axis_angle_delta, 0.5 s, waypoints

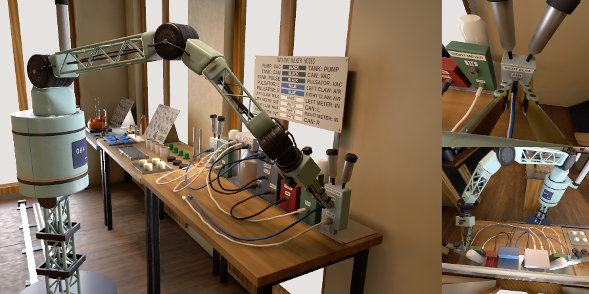R 1164 -207 146, 57 43 -70, 61 -79 0, 13. Base. Camera 945 -1481 639, -12 96 -24, 99 13 2

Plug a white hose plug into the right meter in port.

position: -0.1 0.1 0.1; rotation: 0.88 -0.47 0.07 0.7; gripper: 2.8
base: 0.0 0.0 0.0
